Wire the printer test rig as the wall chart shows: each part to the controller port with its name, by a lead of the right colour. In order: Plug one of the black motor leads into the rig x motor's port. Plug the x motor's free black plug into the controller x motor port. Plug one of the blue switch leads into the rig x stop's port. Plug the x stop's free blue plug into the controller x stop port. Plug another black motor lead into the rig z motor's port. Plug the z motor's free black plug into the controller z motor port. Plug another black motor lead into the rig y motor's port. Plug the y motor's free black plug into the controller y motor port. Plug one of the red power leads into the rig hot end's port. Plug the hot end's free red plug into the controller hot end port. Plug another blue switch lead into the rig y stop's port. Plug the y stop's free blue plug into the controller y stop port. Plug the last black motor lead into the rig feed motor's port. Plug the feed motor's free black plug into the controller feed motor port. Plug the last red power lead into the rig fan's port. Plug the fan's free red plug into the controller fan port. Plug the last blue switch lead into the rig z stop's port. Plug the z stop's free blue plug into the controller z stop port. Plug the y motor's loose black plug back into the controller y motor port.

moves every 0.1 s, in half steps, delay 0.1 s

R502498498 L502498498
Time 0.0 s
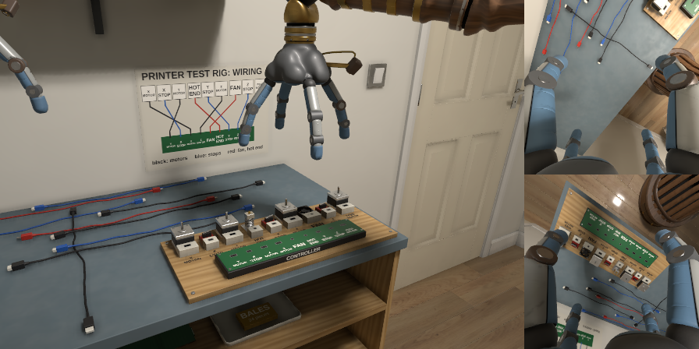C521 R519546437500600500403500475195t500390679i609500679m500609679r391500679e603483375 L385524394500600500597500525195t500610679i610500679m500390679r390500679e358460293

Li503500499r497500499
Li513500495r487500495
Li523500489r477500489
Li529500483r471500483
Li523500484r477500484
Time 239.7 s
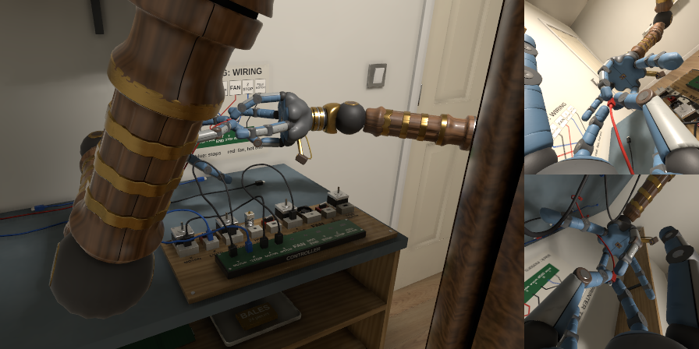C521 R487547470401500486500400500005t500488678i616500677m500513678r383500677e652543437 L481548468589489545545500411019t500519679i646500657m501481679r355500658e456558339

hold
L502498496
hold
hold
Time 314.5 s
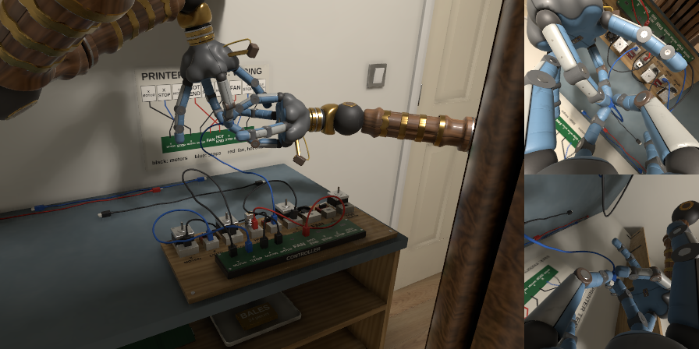C521 R486548469401501486499400500004t500489678i623500673m500514678r371500671e651544437 L480546467536592517545499411011t500516678i615500677m501485678r384500677e416519361

Ri494500503r501500501 L492508494533500435500t500501500
Rr502500501 L496510496533500437500t500501500i509500496r491500496
L498512496533500437500t500501500i517500491m500498500r481500490
Ri499500500m500467475r498500499 L498514496533500435500t500502500i517500490r477500486
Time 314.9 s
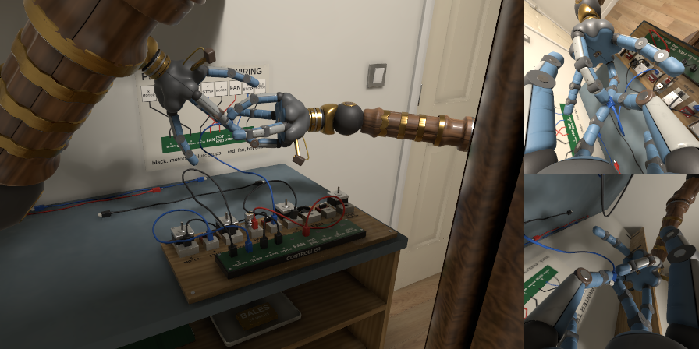C521 R486548469401501486499400500004t500489678i616500677m500514678r375500674e651544437 L479546467574557536544500410016t500518678i620500675m501482678r380500675e432544341

L498512498527500442500i516500489m499498500r481500487e582564476
L500508498519500458500t500501501i514500490r489500491e554536491
L500506498512500476500r493500494
L502502498506500490500i507500494r497500497
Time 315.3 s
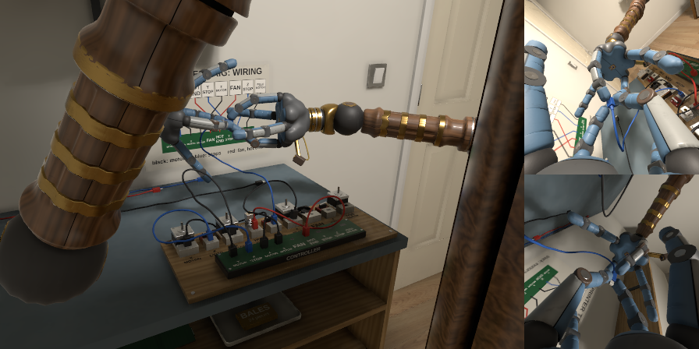C521 R486548469401500486499400500004t500489678i615500677m500514678r373500673e651544437 L479548467588519543544500410019t500520679i640500662m500480678r358500661e447554337

Li504500497r497500497
Lr497500497
hold
Lt500495500m500504501r494500495
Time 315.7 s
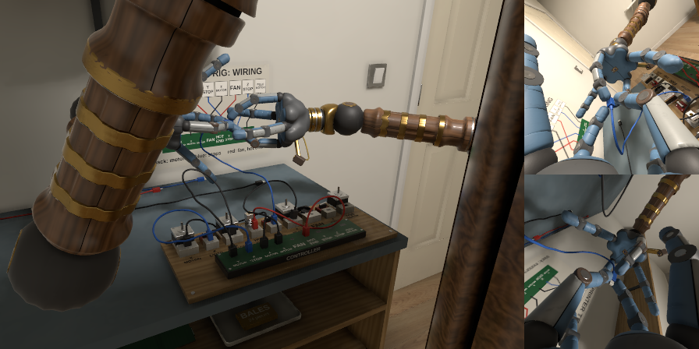C521 R486548469401500486500400500004t500489678i616500677m500514678r373500672e651544437 L479548467589516544544500410020t500520679i646500657m500480678r360500663e447554337

hold
Lt500494500m500505500
Lt500494499m500506499
Lt500494500m500506500
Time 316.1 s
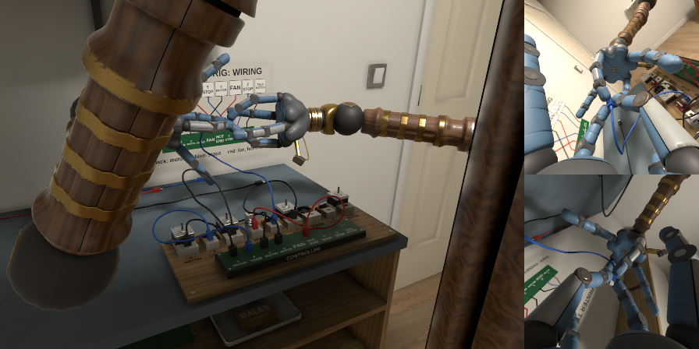C521 R486548469401500486500400500004t500489678i616500677m500513678r373500672e651544437 L479548467589516544544500410009t500514679i646500658m500484679r355500658e447554337

Lt500494496m500509495
Lt500482488i497500503m500527481r503500503
Lt500471477i493500506m500542464r507500506
Lt500468474i492500507m500544460r509500508
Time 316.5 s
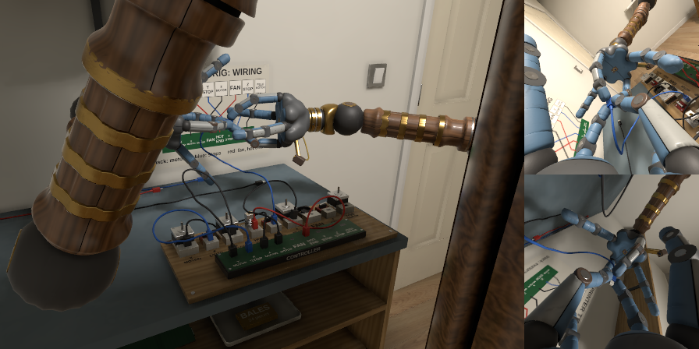C521 R486548469401500486500400500004t500489678i616500677m500513678r373500672e651544437 L480548467589516543544500410005t500512678i643500660m500487678r357500660e447554338

Lt500468475i492500506m500544461r508500506
Li492500506r509500506
Lt500469476i492500506r506500505
Li492500505r502500501
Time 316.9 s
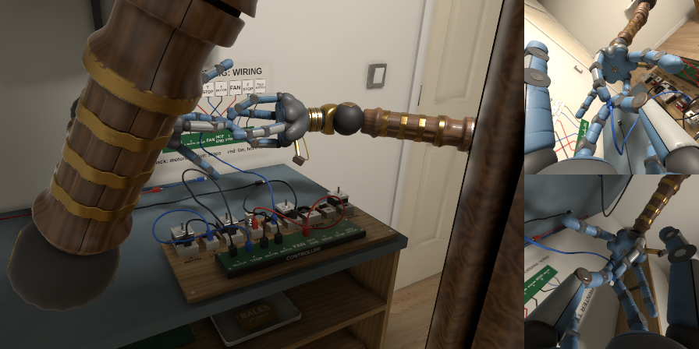C521 R486548469401500486500400500004t500489678i616500677m500513678r373500672e651544437 L480548467589516543544500410004t500511678i634500667m500487678r370500671e447554338

Li507500494r493500495
Li507500494r493500495
Li507500494r493500494
Li506500494r493500494
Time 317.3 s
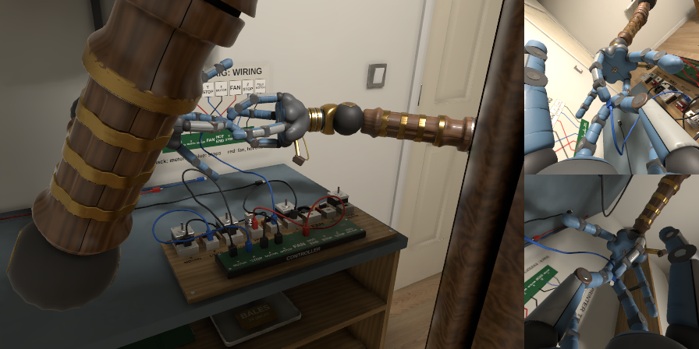C521 R486548469401500486500400500004t500489678i616500677m500513678r373500672e651544437 L480548467589516543544500410004t500511678i637500665m500487678r366500667e447554338

Li504500495r494500494
Li502500497r494500494
hold
hold
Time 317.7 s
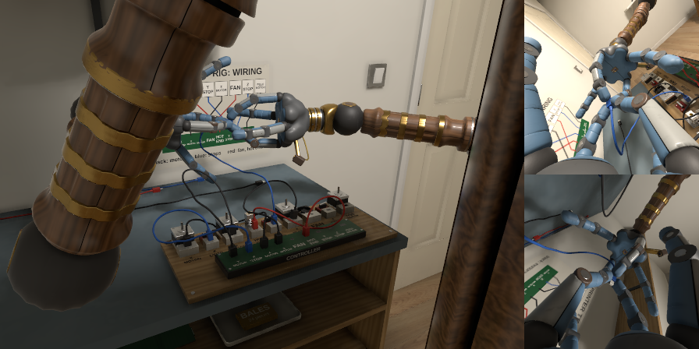C521 R486548469401500486500400500004t500489678i616500677m500513678r373500672e651544437 L480548467589516543544500410004t500511678i639500661m500487678r359500660e447554338

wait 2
Rt500512493m500482489r499500499
Rt500501500m500499500r499500500
Rt500499500m500501500
Rt500499499m500501499r499500499
Rt500498499m500501499
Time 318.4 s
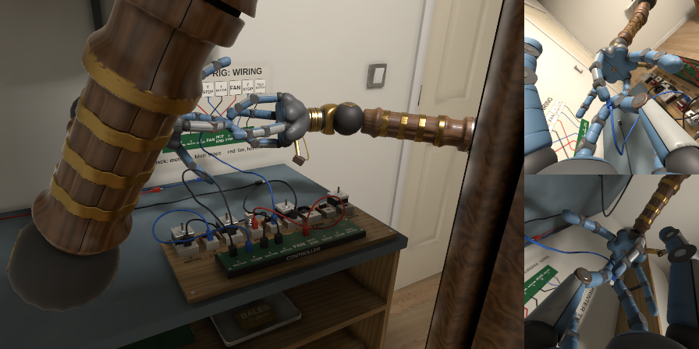C521 R486548469401500486500400500009t500487679i616500677m500516679r373500672e651544437 L479548467588516544544500410004t500511678i639500661m500487678r358500659e447554338

Rt500498499m500502499r501500501
Rt500492500i513500494m500506500r492500495
Ri517500491m500506500r487500491
Ri517500490m500504501r491500494
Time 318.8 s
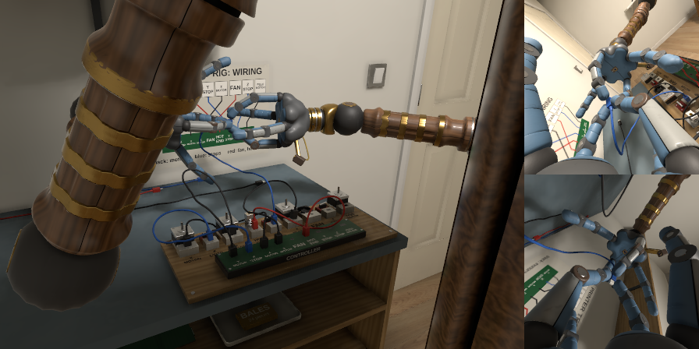C521 R486548469401500486500400500017t500482678i622500674m500519678r369500670e651544437 L479548467589516544544500410004t500511678i639500661m500487678r358500659e447554338

Rt500498501i516500489r494500495
R506498498i514500489r494500495
R512498500i511500492r491500493
R530498503
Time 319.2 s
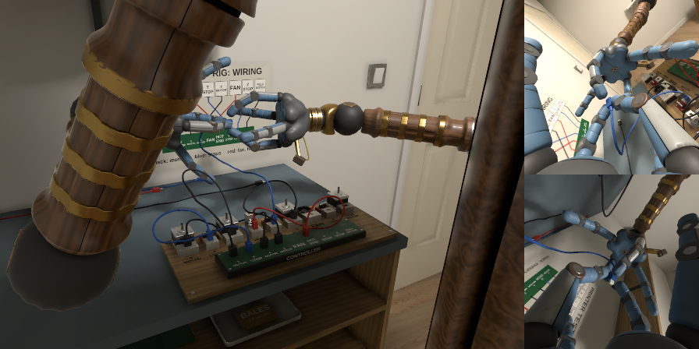C521 R486548469401500487500400500024t500478679i641500661m500522679r360500663e652544436 L479548467589516544544500410004t500511678i639500661m500487678r358500659e447554338

R554498503e534496479
R580498507i501500499e551492469 L504496496496500508500
R602498512r498500498e561490455 L506494494490500522500
R614496518e563488451 L508492494481500538500
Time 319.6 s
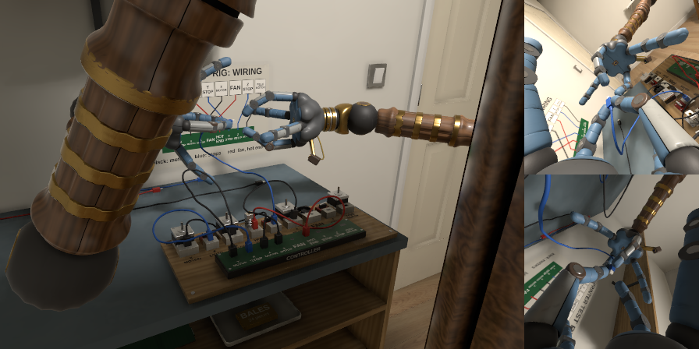C521 R500548471401501487499400500024t500478679i646500658m500522679r356500659e664542428 L480548467588522543544500410004t500511678i639500661m500487678r358500659e444553337

R614496524e557484457 L514492492473500556500
R611496532e549482465 L524494486467500567500e417430544
R611492544e540480475 L540496477467500567500
R611490552e534480485 L565500461471500561500
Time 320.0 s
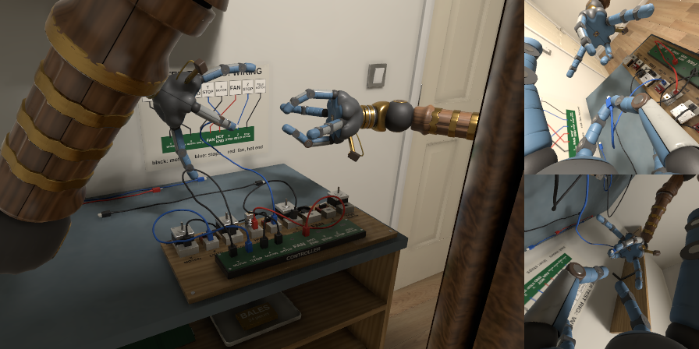C521 R522547476401501487499400500024t500478679i646500657m500522679r356500659e674539420 L482548465573559535544499410004t500511678i639500661m500487678r358500659e431543342

R611490554e530478493 L587506444475500554500
R609490552e528476497 L601512432477500548500
R603488550e524478500 L605514430477500546500
R589490544e518480504 L601514432477500544500
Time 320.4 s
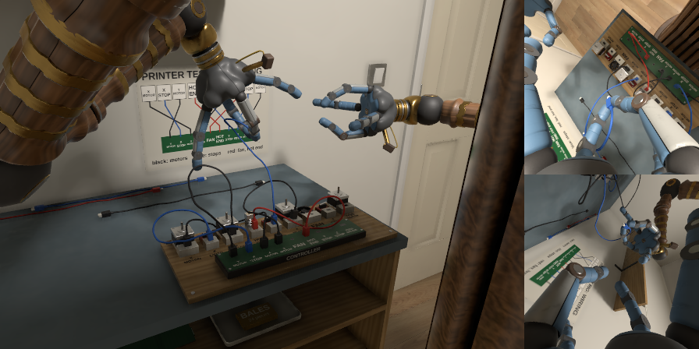C521 R550545490401501487499400500024t500478679i646500657m500522679r356500659e683533416 L502551451536592518545500411004t500511678i639500661m500487678r358500659e424528363

R561492531e510486508 L593514438479500540500
R540494521e506490508 L589512440479500538500e544442629
R522496508 L583512444481500534500e542414637
L577512447483502532500e550402633
